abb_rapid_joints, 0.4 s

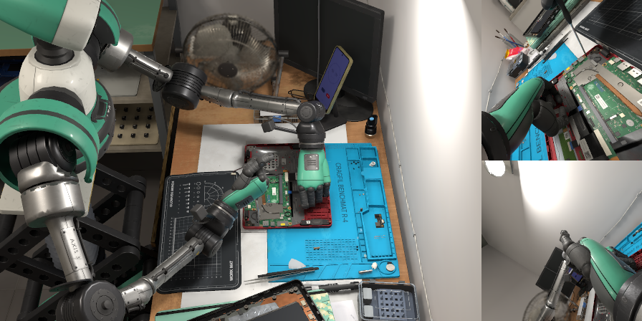R joints 30 55 -64 113 57 42 82, 429 -38 217, 5 91 40, 98 -12 16, 0, tips 54 100 77, 23 46 56, 5 45 53, -12 42 47, -29 41 43. L joints 53 4 -34 57 60 -81 -68, 555 -10 10, 0 1 -100, 6 100 1, 1, tips 18 -35 106, 18 -59 108, 7 -43 74, -10 -40 65, -21 -39 59. Torso joints 225. Base. Camera 439 -1183 1246, -2 73 -68, 100 -3 -6
T_ROB_R: MoveAbsJ [29.6,54.7,-64.4,113.4,57.2,41.8,82.2], vmax, fine, tool0;
T_ROB_R: g_MoveTo 0.0;
T_ROB_R: Set_thumb [53.7,99.7,77.5];
T_ROB_R: Set_index [22.5,46.4,56.2];
T_ROB_R: Set_middle [5.2,44.7,52.9];
T_ROB_R: Set_ring [-12.4,42.0,46.8];
T_ROB_R: Set_little [-29.2,40.6,43.5];
T_ROB_L: MoveAbsJ [53.5,3.7,-34.1,57.3,59.5,-81.4,-68.3], vmax, fine, tool0;
T_ROB_L: g_MoveTo 0.8;
T_ROB_L: Set_thumb [17.8,-35.3,106.1];
T_ROB_L: Set_index [18.3,-58.9,107.5];
T_ROB_L: Set_middle [6.5,-43.5,74.2];
T_ROB_L: Set_ring [-9.7,-39.8,65.5];
T_ROB_L: Set_little [-21.2,-39.0,59.2];
Set_torso [224.9];
Set_base [0.0,0.0,0.0];

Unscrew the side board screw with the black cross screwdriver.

T_ROB_R: MoveAbsJ [26.2,53.2,-60.6,115.8,63.5,39.4,73.5], vmax, fine, tool0;
T_ROB_R: Set_thumb [54.6,99.6,77.3];
T_ROB_R: Set_index [22.9,47.9,55.2];
T_ROB_R: Set_middle [5.1,46.9,51.6];
T_ROB_R: Set_ring [-12.6,43.4,46.9];
T_ROB_R: Set_little [-28.8,41.7,43.1];
T_ROB_L: MoveAbsJ [53.5,3.6,-34.3,56.5,59.3,-81.1,-68.6], vmax, fine, tool0;
T_ROB_L: g_MoveTo 2.5;
T_ROB_L: Set_index [17.3,-62.8,111.5];
T_ROB_L: Set_middle [6.5,-43.9,74.8];
T_ROB_L: Set_ring [-9.7,-39.8,65.6];
T_ROB_L: Set_little [-20.7,-38.4,58.6];
Set_base [-0.2,-0.1,0.0];
